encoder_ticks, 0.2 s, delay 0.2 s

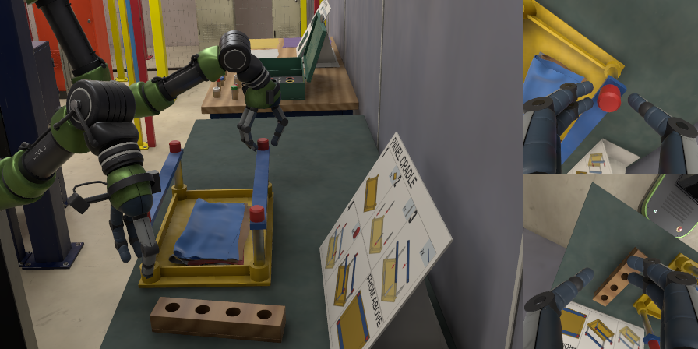R joints 20 -3 130 -21 -93 -153, 421 -385 198, 0 0 -100, -59 81 0, 41, tips 0 -30 145, 12 29 147, -12 29 146. L joints -4 12 105 -19 -85 -149, 573 215 158, -3 -6 -100, 86 51 -5, 43, tips 0 30 145, 12 -30 146, -12 -29 147. Torso joints 716. Base. Camera 671 -1145 668, -7 91 -40, 100 6 -4
2274,2019,3531,1809,995,302,41,0,-30,145,12,29,147,-12,29,146,2004,2187,3247,1835,1079,357,43,0,30,145,12,-30,146,-12,-29,147,716,0,0,2048

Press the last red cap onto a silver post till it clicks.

2274,2019,3531,1809,995,302,42,0,-29,146,12,29,147,-12,29,146,2004,2208,3280,1836,1028,340,43,0,31,145,12,-30,146,-12,-29,146,716,0,0,2048
